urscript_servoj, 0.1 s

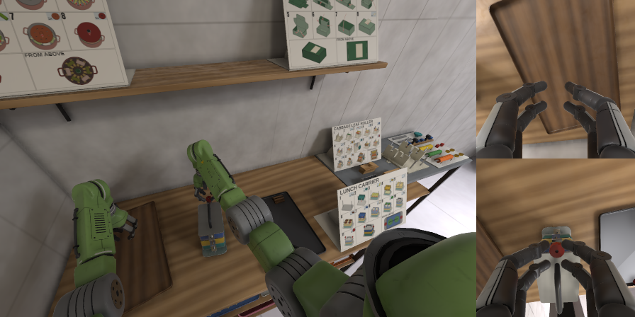R joints -14 34 42 24 137 124 -109, 640 -61 1038, 0 0 -100, -18 -98 0, 18, tips 18 -16 147, 18 17 147, -18 17 147, -18 -17 147. L joints 10 17 44 44 131 133 22, 593 290 999, -1 0 -100, 16 99 0, 27, tips 18 21 147, 18 -21 147, -18 -22 147, -18 22 147. Torso joints 833. Base. Camera 116 -26 1689, 72 -25 -65, -32 -95 0
servoj([-0.2380, 0.5954, 0.7368, 0.4103, 2.3872, 2.1655, -1.9099]) # right
rq_move(220) # right
set_thumb([0.018, -0.016, 0.147]) # right
set_index([0.018, 0.017, 0.147]) # right
set_middle([-0.018, 0.017, 0.147]) # right
set_ring([-0.018, -0.017, 0.147]) # right
servoj([0.1782, 0.2991, 0.7661, 0.7651, 2.2903, 2.3165, 0.3761]) # left
rq_move(201) # left
set_thumb([0.018, 0.021, 0.147]) # left
set_index([0.018, -0.021, 0.147]) # left
set_middle([-0.018, -0.022, 0.147]) # left
set_ring([-0.018, 0.022, 0.147]) # left
set_torso([0.833])
set_base([0.000, 0.000, 0.0000])

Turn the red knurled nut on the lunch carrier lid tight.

servoj([-0.2373, 0.5944, 0.7653, 0.3335, 2.4297, 2.0911, -2.1115]) # right
set_thumb([0.019, -0.017, 0.146]) # right
set_middle([-0.018, 0.016, 0.147]) # right
servoj([0.1782, 0.3095, 0.7311, 0.7959, 2.2831, 2.3271, 0.3690]) # left
rq_move(200) # left
set_thumb([0.018, 0.022, 0.147]) # left
set_ring([-0.018, 0.021, 0.147]) # left
set_torso([0.835])
set_base([0.000, 0.000, -0.0002])
